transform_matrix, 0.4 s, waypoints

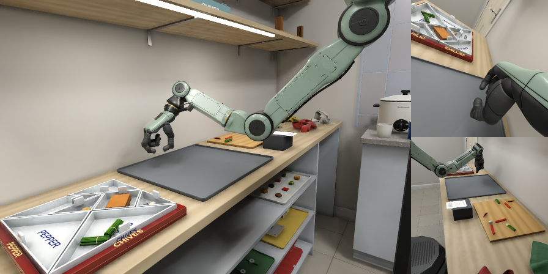R 694 262 76, 0 0 -100, 38 92 0, 14, tips 23 33 129, 23 79 131, 8 53 89, -13 49 80. Base. Camera -56 850 333, 64 -74 -21, -76 -64 -4
matrix: -0.923 0.384 -0.003 0.694 0.384 0.923 0.003 0.262 0.004 0.001 -1.000 0.076; gripper: 0.014; thumb: 0.023 0.033 0.129; index: 0.023 0.079 0.131; middle: 0.008 0.053 0.089; ring: -0.013 0.049 0.080
base: 0.000 0.000 0.000

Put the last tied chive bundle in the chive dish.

matrix: -0.734 0.677 -0.057 0.723 0.675 0.736 0.053 0.113 0.078 0.000 -0.997 0.076; index: 0.024 0.079 0.131
